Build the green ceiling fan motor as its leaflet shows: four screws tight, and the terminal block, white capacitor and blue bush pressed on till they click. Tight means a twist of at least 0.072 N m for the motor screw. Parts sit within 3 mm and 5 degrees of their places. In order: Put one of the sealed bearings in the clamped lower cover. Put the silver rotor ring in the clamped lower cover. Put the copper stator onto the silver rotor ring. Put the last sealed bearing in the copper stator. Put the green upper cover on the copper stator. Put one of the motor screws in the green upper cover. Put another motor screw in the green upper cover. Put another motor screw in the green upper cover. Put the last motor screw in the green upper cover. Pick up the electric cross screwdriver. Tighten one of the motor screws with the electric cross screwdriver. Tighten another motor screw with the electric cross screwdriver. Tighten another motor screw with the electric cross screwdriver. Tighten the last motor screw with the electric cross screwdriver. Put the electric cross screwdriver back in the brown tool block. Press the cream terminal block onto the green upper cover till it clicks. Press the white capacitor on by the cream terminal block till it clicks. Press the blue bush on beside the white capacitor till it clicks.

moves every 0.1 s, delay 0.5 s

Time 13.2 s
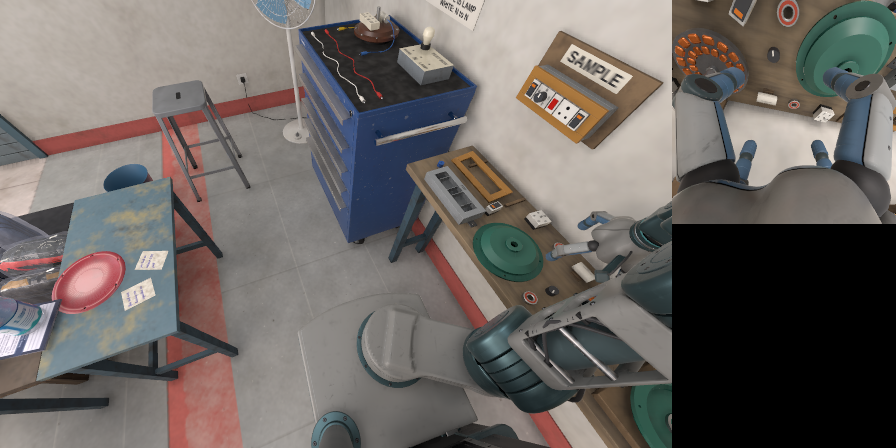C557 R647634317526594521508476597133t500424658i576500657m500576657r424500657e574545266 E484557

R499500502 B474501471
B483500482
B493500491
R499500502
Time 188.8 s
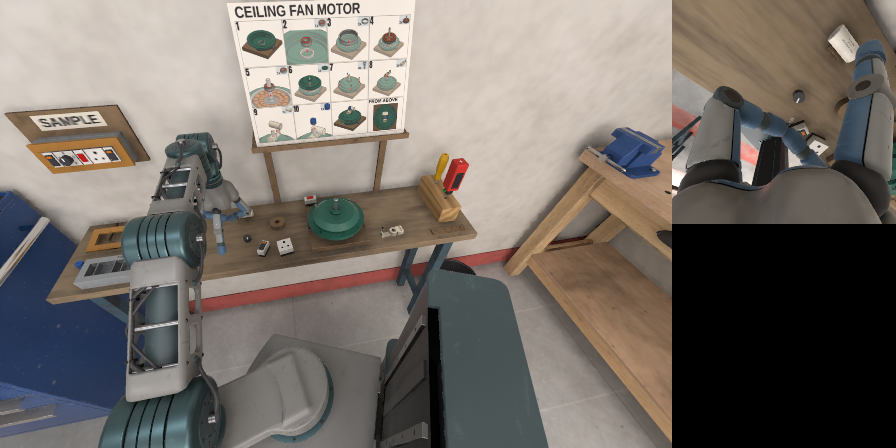C548 R418649388500600500599500514000t500491628i612500648m500510628r385500645e431584318 E422548

R510496498500482500500
R510496498500483499500
R508497499500485499500
R505497499500488500500e502492498
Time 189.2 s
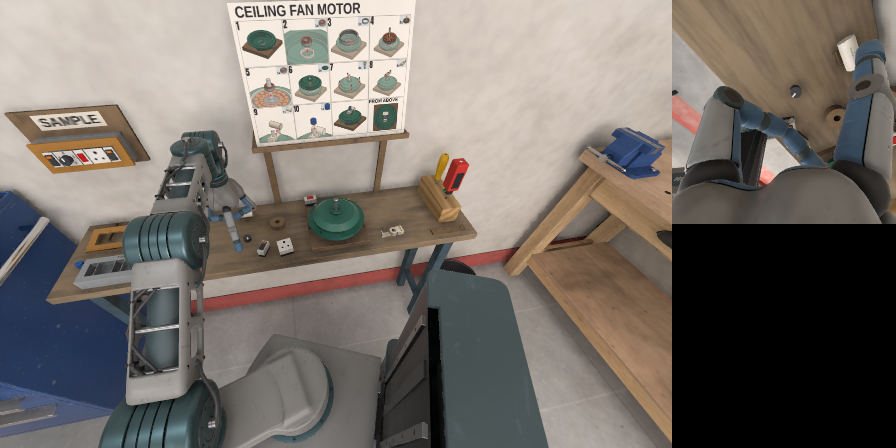C548 R423647387500600500591500541000t500491628i612500648m500510628r385500645e434583316 E422548

R504498499500493500500e501491500
R503498499500496500500
hold
hold
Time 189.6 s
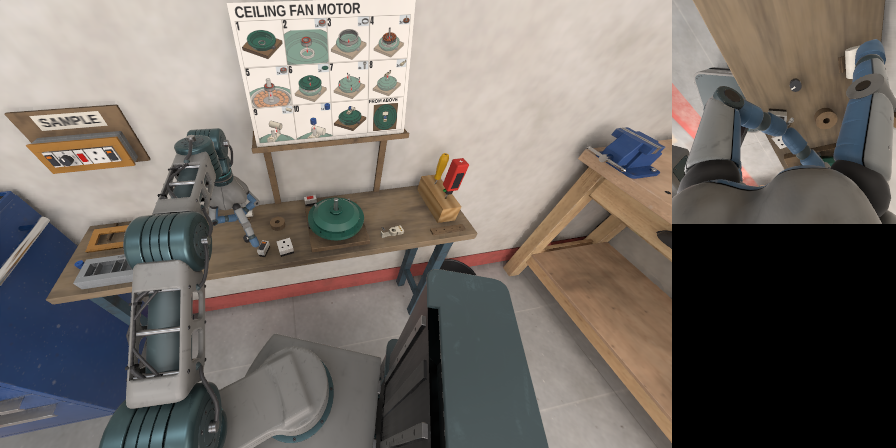C548 R427645387500600500577500563000t500491628i612500648m500510628r385500645e435581315 E422548

hold
hold
Re499494501
R500500500500499500500e498484501
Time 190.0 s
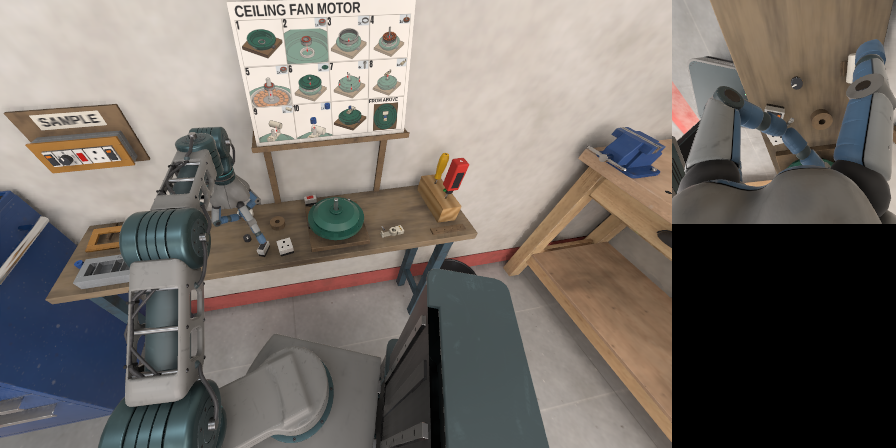C548 R428644386500600500571500571000t500491628i612500648m500510628r385500645e436579314 E422548

Re497476502
Re497475502
Re498477502
Re498479503
hold
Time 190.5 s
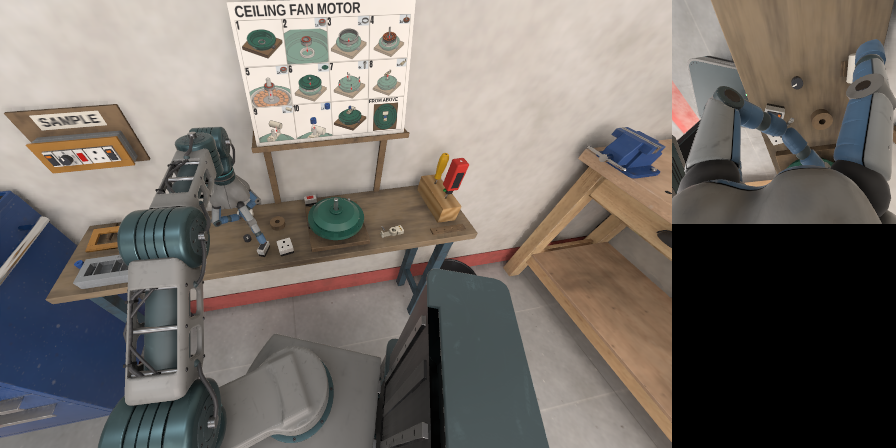C548 R428644386500600500571500571000t500491628i612500648m500510628r385500645e436578314 E422548

hold
hold
Re502477507
Re504466510
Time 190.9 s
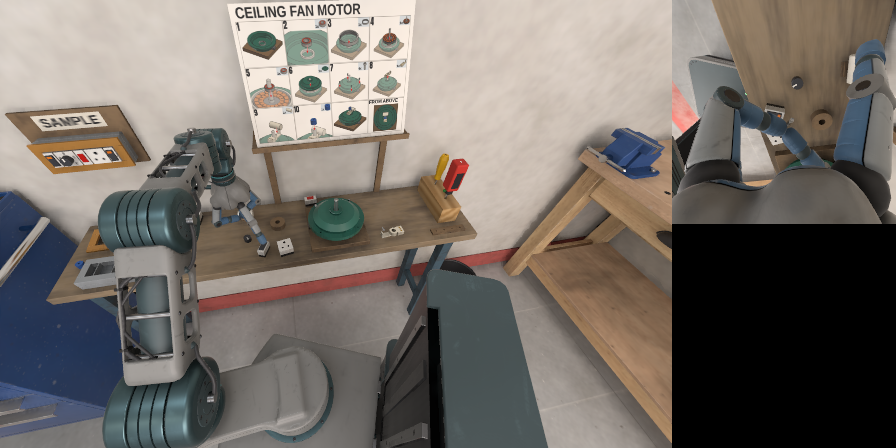C548 R428645386500600500570500571000t500491628i612500648m500510628r385500645e435569315 E422548

Re508474509
Re508486507
Re509489506
Re511491506
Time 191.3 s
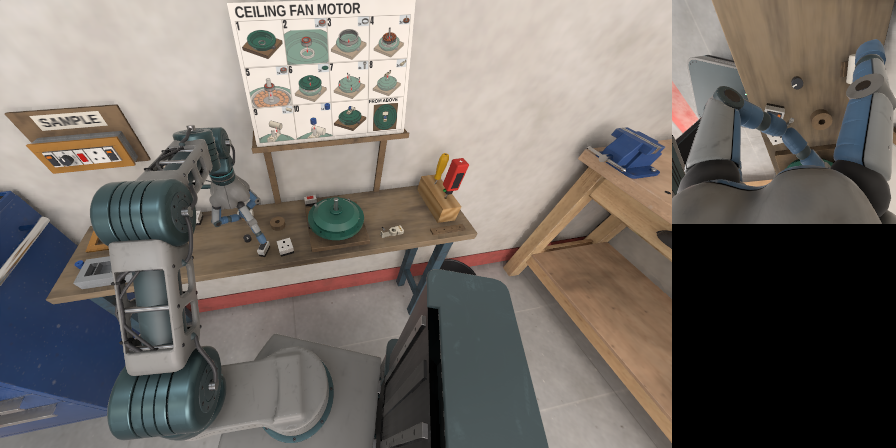C548 R428644386500600500570500571000t500491628i612500648m500510628r385500645e434565316 E422548

Re513493506
Re514494506
Re515494506
R500500501e517495507
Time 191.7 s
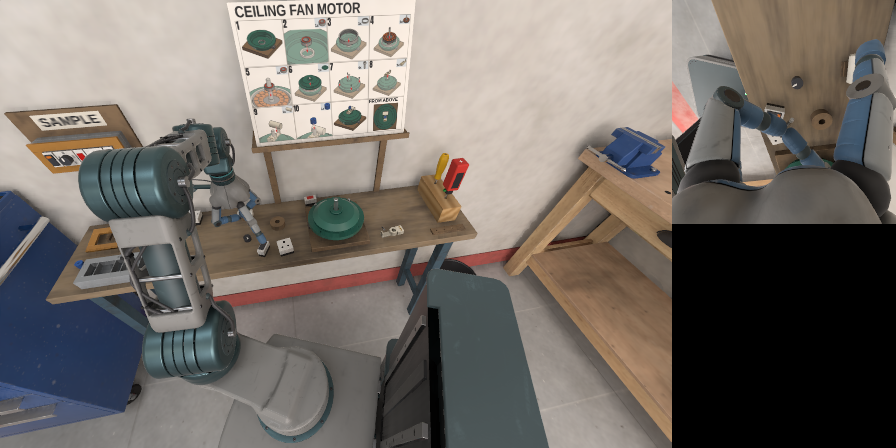C548 R428644386501600500570499571000t500491628i612500648m500510628r385500645e437555319 E422548

Re516497506
hold
hold
hold
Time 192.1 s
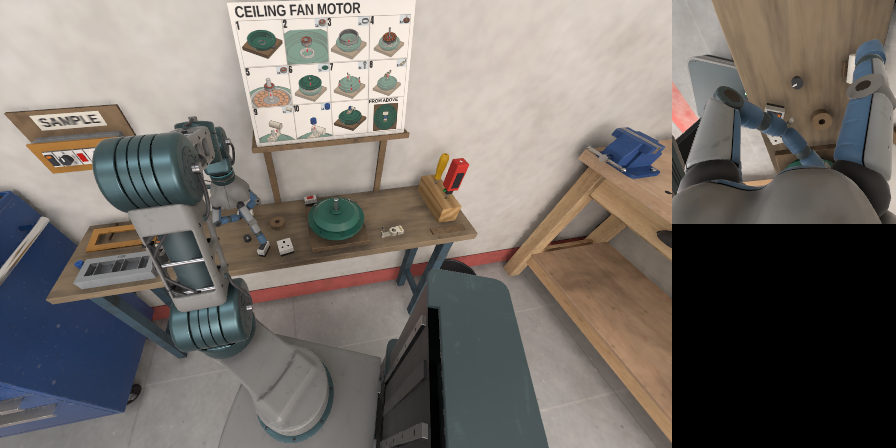C548 R428644386501600500570499571000t500491628i612500648m500510628r385500645e441551321 E422548

hold
R502500500
R509498500500496500500
R519496502500491500500
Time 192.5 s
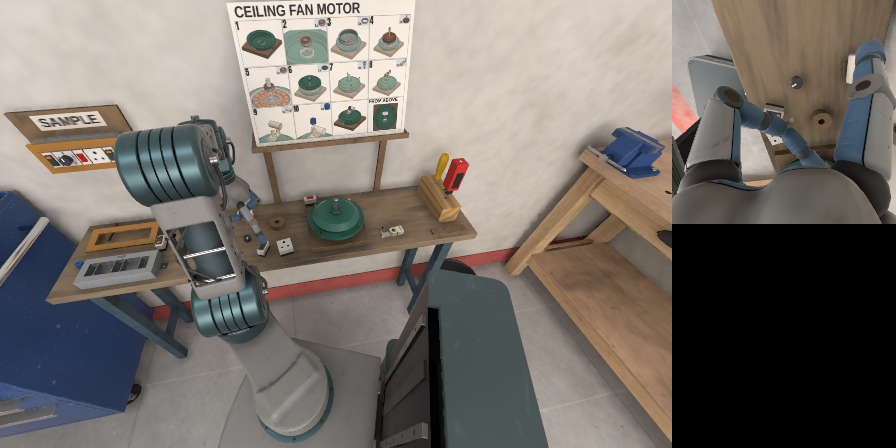C548 R428644386500600500570500571000t500491628i612500648m500510628r385500645e447550323 E422548

R530493503500486500500
R538492503500483500500
R541492504500481500500
R542492504500480500500
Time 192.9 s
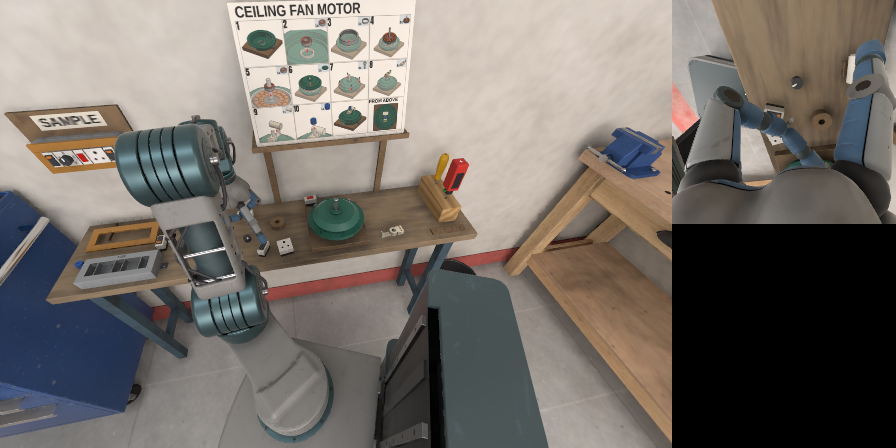C548 R429644386500600500570500572000t500491628i612500648m500510628r385500645e447550323 E422548

R542491504499480500500
R542491504499480499500
R541492504500481499500
R540493504500481500500
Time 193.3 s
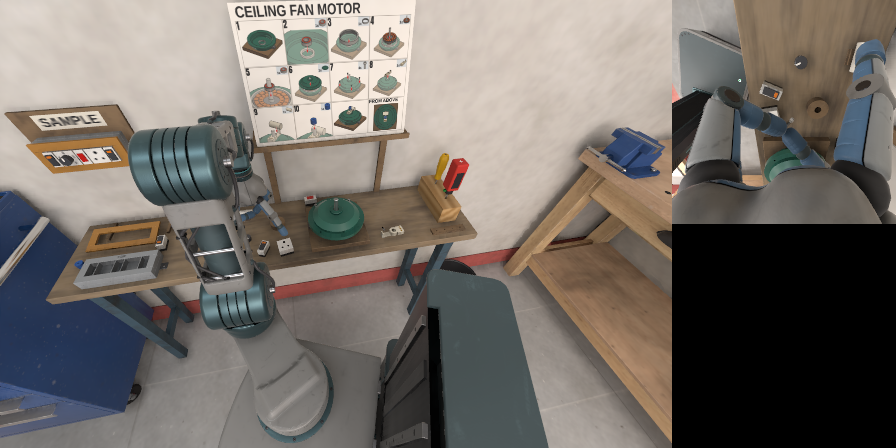C548 R442641388500600501553500585000t500491628i612500648m500510628r385500645e452549322 E422548

R539494504500480500500
R538495504500480499500
R536497503500481499500
R535499503500481500500
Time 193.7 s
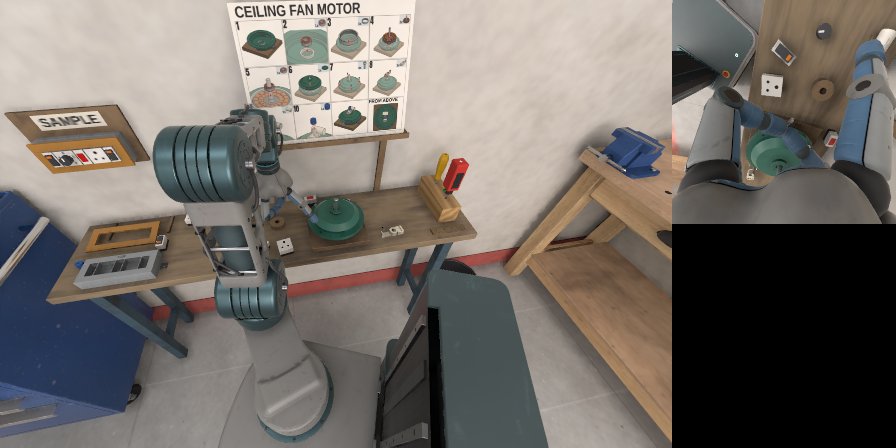C548 R459638389500600500526500597000t500491628i612500648m500510628r385500645e460549321 E422548

R534500504500480500500
R534500504500480499500
R533500504500481499500
R534500503500481500500
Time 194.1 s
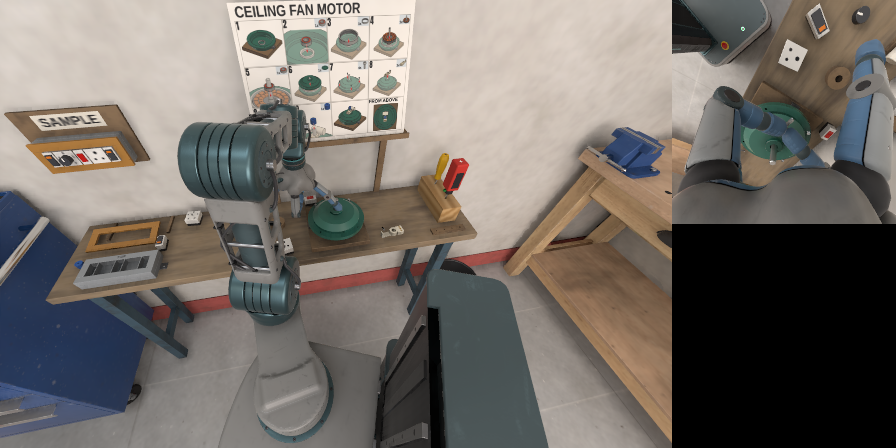C548 R475636391500600500498500600000t500491628i612500648m500510628r385500645e467548322 E422548

R534500503500481500500
R534500503500480499500
R534500504500480499500e522501506
R534500504500481500500
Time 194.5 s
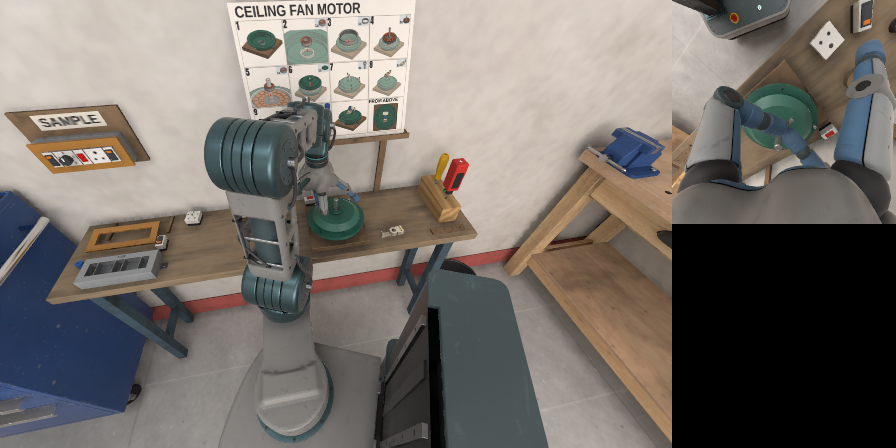C548 R490635392500600500469500595000t500491628i612500648m500510628r385500645e474549325 E422548

R535500503501481500500
R533501502501481500500
R533502503500481500500
R534503503500480500500
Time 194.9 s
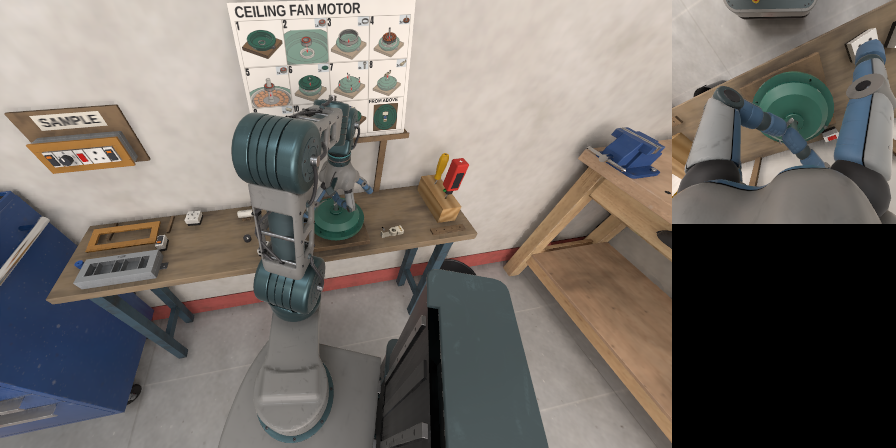C548 R504636394500600500444500583000t500491628i612500648m500510628r385500645e481549328 E422548

R534504502500480499500
R534504501501481499500
R534504502500481500500
R534504502500480500500
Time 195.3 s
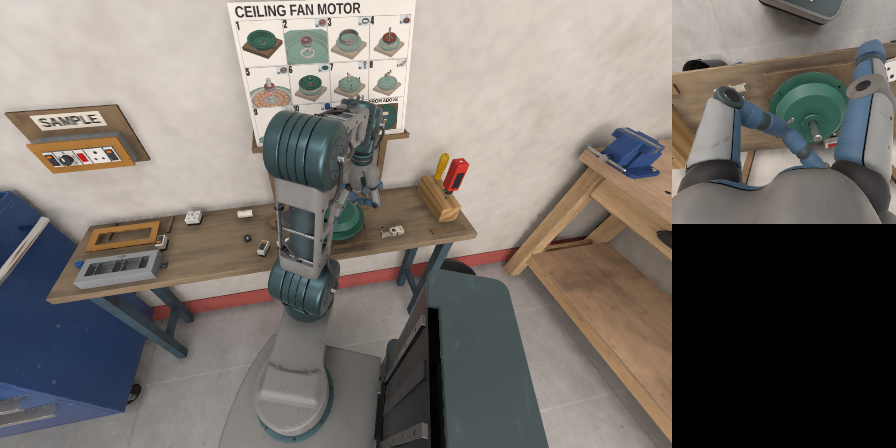C548 R518636395500600500423500564000t500491628i612500648m500510628r385500645e491550331 E422548

R534504502500480500500
R534504501501481499500
R535505502501481499500
R537505502502481500500
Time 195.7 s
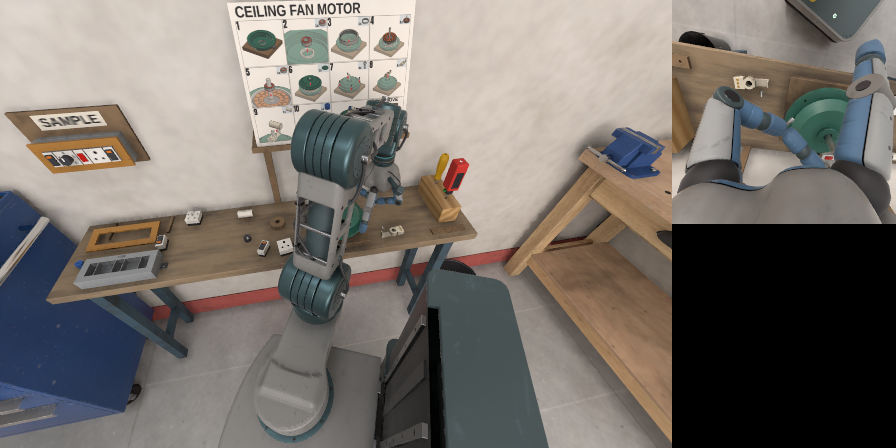C548 R533637396500600500408500539000t500491628i612500648m500510628r385500645e499551334 E422548

R544506502506483500500
R552507501512486501500
R554507500516491501500
R552506501518494502500
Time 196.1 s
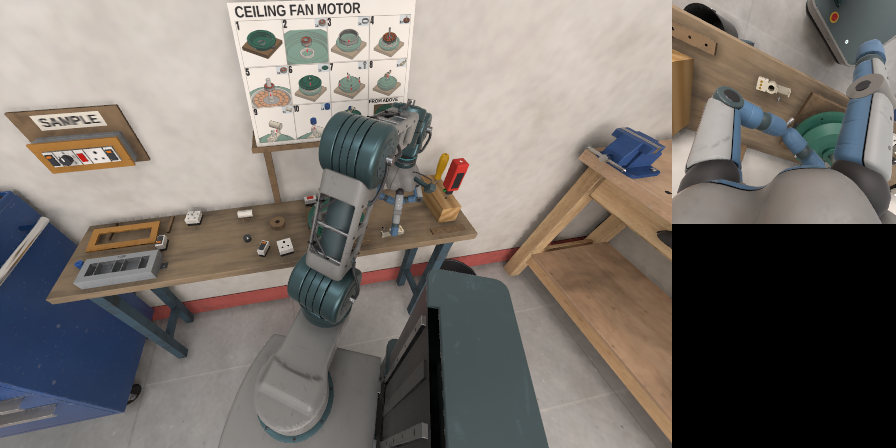C548 R547639397500600500401500511000t500491628i612500648m500510628r385500645e509554338 E422548

R544506501520496503500
R536505500521498503500
R524503500521499504500i502500499r496500497
R513502500521499504500
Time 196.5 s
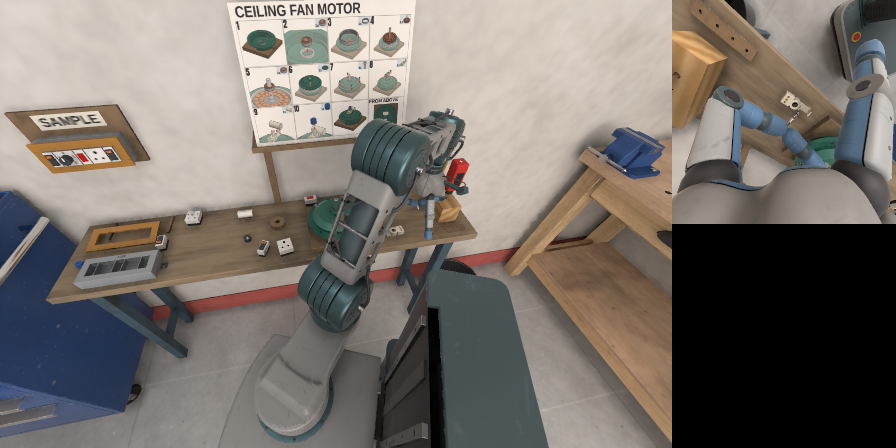C548 R566642398498599510401499488000t500491628i612500648m500510628r385500645e521557338 E422548

R507502500517500503500
R502500500510501502500i501500499r496500497
Ri501500499r496500497
R499500500
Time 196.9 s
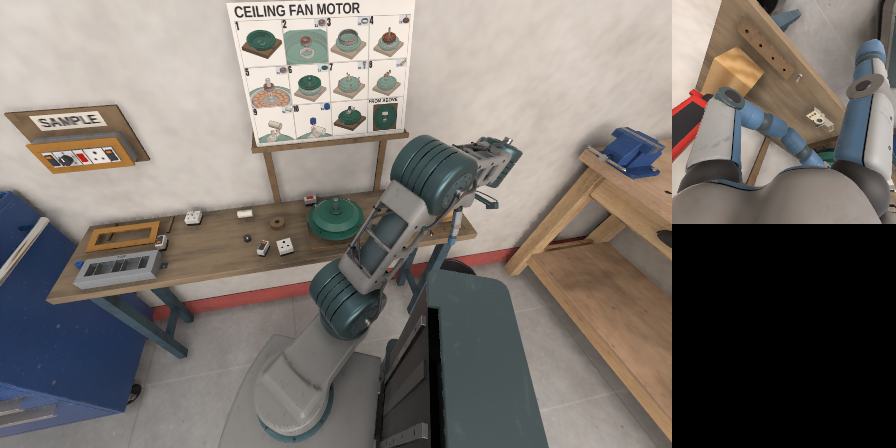C548 R583644399494593536402500482000t500492627i612500648m500508626r385500645e537560332 E422548

Ri501500499
R500500500500500500500t500502501m500499500
Ri496500503r504500503
Ri500500499
